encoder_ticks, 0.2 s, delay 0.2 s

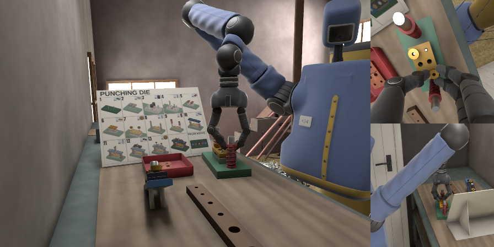R joints 138 21 -113 125 -60 34 53, 557 -3 92, 0 0 -100, -76 64 1, 9, tips 0 -16 175, 15 17 177, -15 15 177. Torso joints 456. Camera 1019 637 281, -43 -89 -15, -90 44 -3
3617,2291,757,3466,1361,2432,2653,9,0,-16,175,15,17,177,-15,15,177,456

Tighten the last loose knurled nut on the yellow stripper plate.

3600,2299,778,3469,1338,2426,2961,10,0,-18,175,15,18,177,-15,17,177,457
